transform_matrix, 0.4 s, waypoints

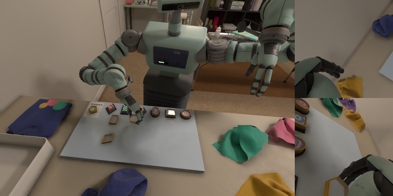R 517 -74 60, 1 0 -100, 48 88 0, 39, tips 13 11 105, 18 63 105, 3 63 105. L 479 291 306, 0 0 -100, -100 0 0, 81, tips 13 10 103, 18 -89 104, 3 -90 105. Base. Camera 925 90 560, -73 -20 -66, -28 96 2
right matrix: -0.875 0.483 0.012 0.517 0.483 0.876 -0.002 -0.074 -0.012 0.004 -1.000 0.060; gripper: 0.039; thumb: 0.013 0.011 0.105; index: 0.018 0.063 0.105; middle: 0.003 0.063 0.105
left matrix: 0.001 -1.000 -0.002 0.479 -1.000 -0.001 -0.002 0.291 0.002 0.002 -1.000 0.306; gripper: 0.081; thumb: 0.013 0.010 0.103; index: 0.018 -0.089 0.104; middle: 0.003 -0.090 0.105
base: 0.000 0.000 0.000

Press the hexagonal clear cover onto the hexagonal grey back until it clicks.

right matrix: -0.938 0.346 0.000 0.444 0.346 0.938 -0.002 -0.076 -0.001 -0.002 -1.000 0.057; gripper: 0.025; thumb: 0.013 0.020 0.104; index: 0.018 0.058 0.105; middle: 0.003 0.060 0.104
left matrix: 0.001 -1.000 -0.001 0.480 -1.000 -0.001 -0.001 0.292 0.001 0.001 -1.000 0.306
